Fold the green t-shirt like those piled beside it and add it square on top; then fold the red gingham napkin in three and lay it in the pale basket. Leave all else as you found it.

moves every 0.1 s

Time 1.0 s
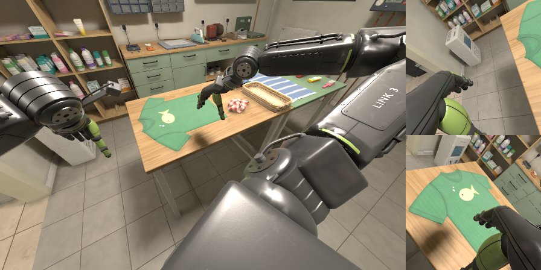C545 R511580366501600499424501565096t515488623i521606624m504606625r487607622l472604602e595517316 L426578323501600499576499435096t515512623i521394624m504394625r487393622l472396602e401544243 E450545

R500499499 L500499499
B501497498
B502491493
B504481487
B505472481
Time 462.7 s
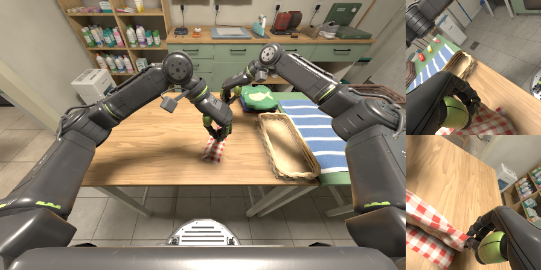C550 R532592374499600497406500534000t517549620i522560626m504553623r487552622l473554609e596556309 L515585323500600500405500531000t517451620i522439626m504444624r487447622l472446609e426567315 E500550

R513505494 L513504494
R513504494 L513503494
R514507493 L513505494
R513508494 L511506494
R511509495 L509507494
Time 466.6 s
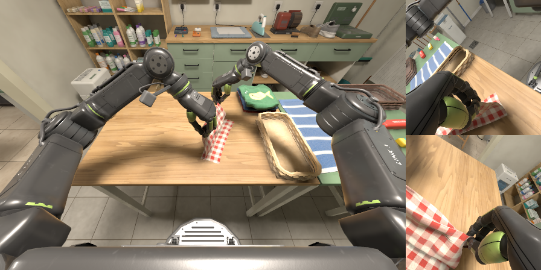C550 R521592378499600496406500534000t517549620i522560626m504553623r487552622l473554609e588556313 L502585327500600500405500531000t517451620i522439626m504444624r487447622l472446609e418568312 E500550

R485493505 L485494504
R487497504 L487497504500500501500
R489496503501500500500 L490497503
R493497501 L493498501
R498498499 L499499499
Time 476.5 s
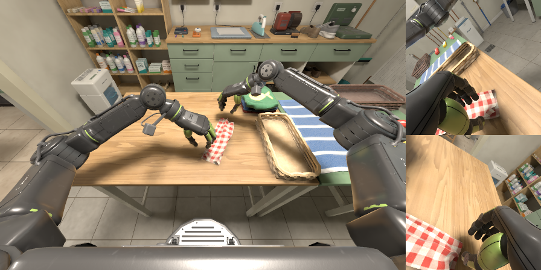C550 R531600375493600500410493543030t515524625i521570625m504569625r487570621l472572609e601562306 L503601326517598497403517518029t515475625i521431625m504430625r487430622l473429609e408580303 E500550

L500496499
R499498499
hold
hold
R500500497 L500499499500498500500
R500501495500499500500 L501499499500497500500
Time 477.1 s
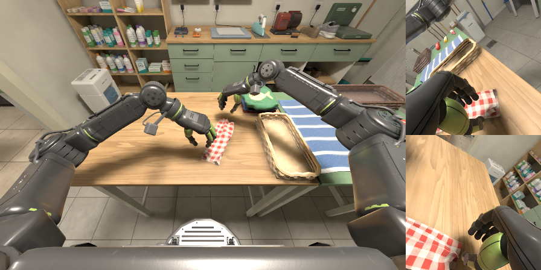C550 R531599375493600500412493547030t515524625i521570625m504569625r487570621l472572609e601562306 L503600327514599498402514513029t515475625i521431625m504430625r487430622l473429609e408579304 E500550

R501503492500497500500 L501499499500495500500
R501505491500496499500t500502500r500498500l500497500 L501499499500494500500
R500506490501496499500t501508499i500497500m500498500 L502499499501493500500
R500506490501496499500t500502500m500497500 L502499498501492501500
R500506491500496499500t501508498i500496499m500497499 L502498498500491501500
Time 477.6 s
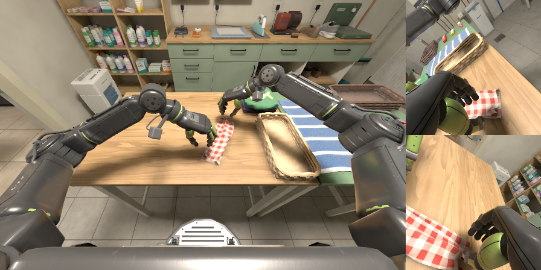C550 R531602371494600500409494541025t515528624i521568625m504568625r487568621l472570609e603564304 L504600327513599500401513503029t515475625i521431625m504430625r487430622l473429609e407579303 E500550

R500507491500497500500t500498500i500499500m500499500e503501498 L503498499500491500500
R500508492500497500500 L502499499500492500500
R500508494 L502499499500492500500
R499508496500499499500 L502499499500491501500
R500508497500499499500 L502499500500491501500
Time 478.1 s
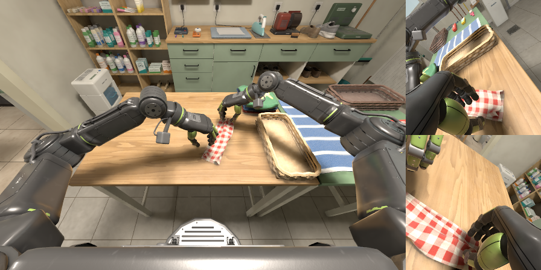C550 R532607367495600500407495536024t515527624i521566625m504567625r487568621l472569609e605565303 L505599327512599502402512484029t515475625i521431625m504430625r487430622l473429609e407578303 E500550

R500508498500499500500 L503498499500492500500e500496502
R500509499 L503498499500492500500
R500509499 L502499499500491500500
R499509499 L502499499500491500500t500502500i500498500m500499500r500498500l500498500
R499509499 L502499499500492501500
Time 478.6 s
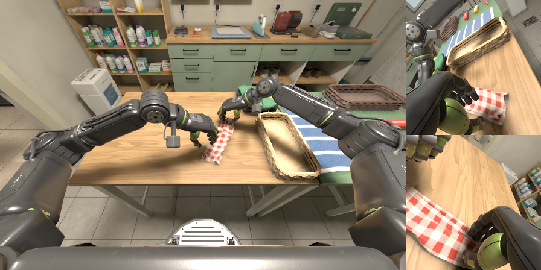C550 R532612367495600500407495536024t515527624i521566625m504567625r487568621l472569609e604567303 L506599327511599503406511468030t515476625i521431625m504430625r487430622l473428609e407577304 E500550

R500508499 L502499499500492501500
R500506499 L502500499500491501500
R500504499t500498500i500502500m500502500r500502500l500502500 L502499499500491501500
R499501499 L502499499500492501500
R498499499t500496500i500504500m500503500r500503500l500503500 L502499499500492500500
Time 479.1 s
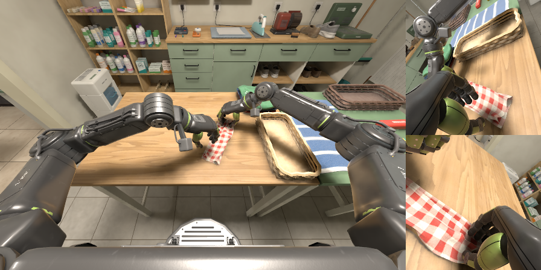C550 R531616367495600500407495536027t515526624i521568625m504568625r487569621l472571609e604569303 L508599327508600504412509453032t514477625i521429625m504429625r487428622l473427609e410577306 E500550

R497499500 L502499499500492500500
Rt500496500i500503500m500503500r500503500l500504500 L502498499500491500500
R498499500i500502500 L502498499500491500500
R498498500t500497500i500503500m500504500r500503500l500504500 L502499499500492500500t501503500i500498500m500497500r500498500l500497500
R497498500 L502499500500492501500
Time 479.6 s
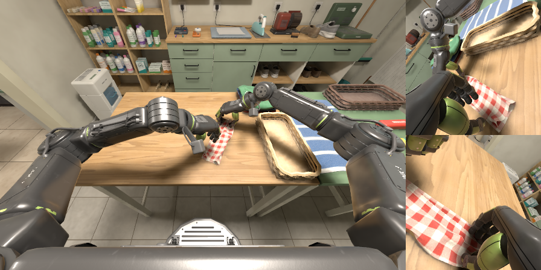C550 R530616367495600500407495536036t515521624i521572625m504572625r487573622l472575609e603569303 L509599327507600505421509439034t515478625i521429625m504429625r487428622l473426609e413577307 E500550

Rt500496500i500503500m500504500r500504500l500503500 L502499499500492501500i500498500l500498500
R498499500t500497500m500502500 L502499499500492500500t500501500
R497499500t500496500i500504500m500503500r500504500l500503500 L502499499499491500500
L502499499499491500500
R498498500500500499500t500497500i500504500m500503500r500503500l500503500 L502499499500492501500
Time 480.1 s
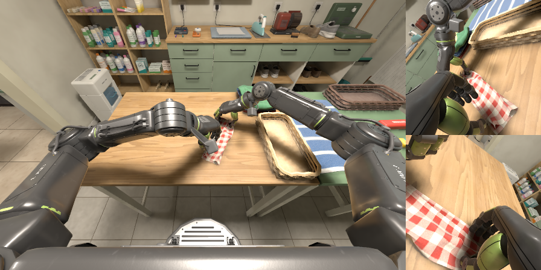C550 R529616368495600500407495536046t515516624i521577625m504577625r487578622l472580610e602569304 L510599327505600505432507427038t515480625i521427626m504427625r487427622l472424609e418578309 E500550

R498498500i500502500 L502499499500492501500
R497499499t500496500i500503500m500503500r500503500l501504500 L503499499500492500500
R498499499 L502499499500491500500
R498498500 L502499499499491500500
R499495500 L502499499499492500500
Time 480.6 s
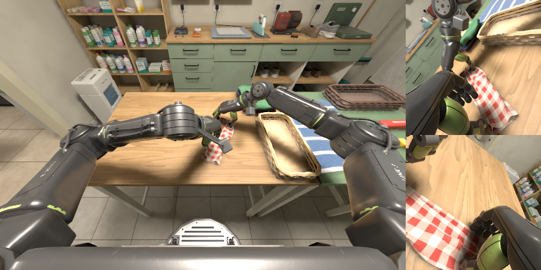C550 R528615368495600500407496536054t515512624i521581625m504581625r487581621l473584610e601569305 L511599327504600505445506417038t515480625i521427626m504427625r487427622l472424609e423578311 E500550

R499491499 L502499499500492501500
R499487499 L502499499500491501500e510495505
R499484499 L502499499500492500500
R500482499 L501499500500492500500
R500481499e500490502 L501499499499493500500
